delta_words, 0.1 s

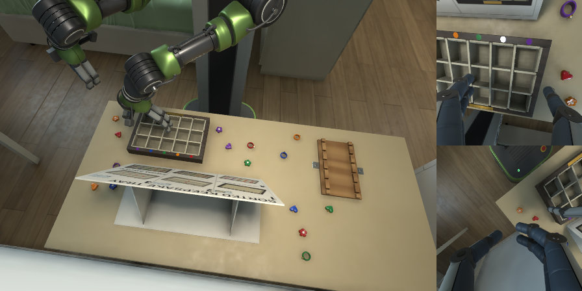R -378 557 522, 0 100 0, 77 0 -63, 22, tips 0 -20 146, 12 19 146, -12 19 146. L -205 663 436, 12 99 -1, -98 12 14, 118, tips 0 68 148, 12 -67 149, -12 -68 149. Base. Camera 730, 3 88 48, 100 -3 0

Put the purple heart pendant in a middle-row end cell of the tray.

R right 0 tipaway 0 open 1t500501500i500500500m500500500 L open 8t500506498i500493498m500495498 B500500500
